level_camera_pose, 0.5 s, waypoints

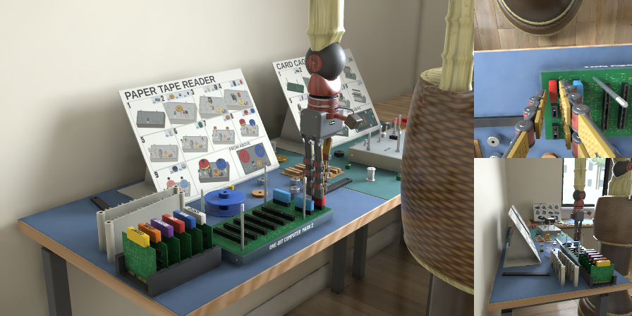R 177 459 1169, -1 100 1, -69 0 -72, 19. Base. Camera 538, 0 32 95, 100 1 0
R544615542499600501431500428019 B500500500

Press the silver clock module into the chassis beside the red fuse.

R546610567499600501431500428028
